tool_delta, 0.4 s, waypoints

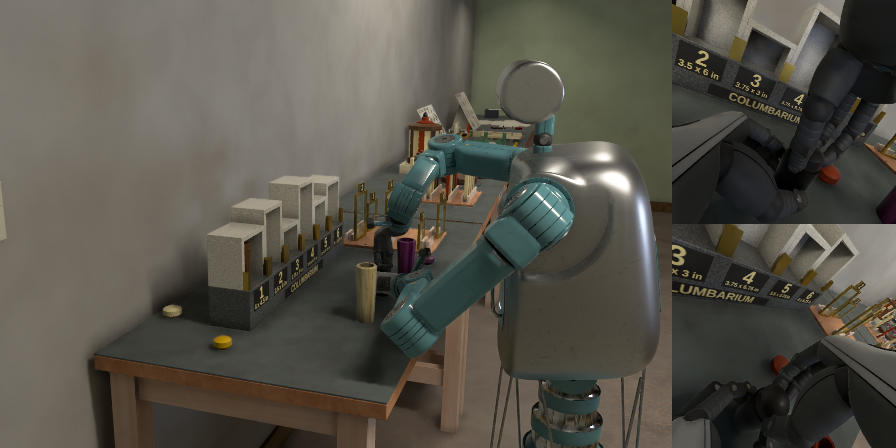R 128 547 1717, 0 100 0, -22 0 98, 28, tips 12 22 124, 23 67 125, 4 65 125. L 126 586 1708, 15 37 92, 99 0 -16, 31, tips 15 -24 124, 21 -71 125, 4 -70 126. Base. Camera 612, 0 25 97, 100 -1 0

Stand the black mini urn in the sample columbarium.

R500501489500500500506t500497500i499503500m500504500 L500501500501500500485t505482496i499514496m500508497 B500500500
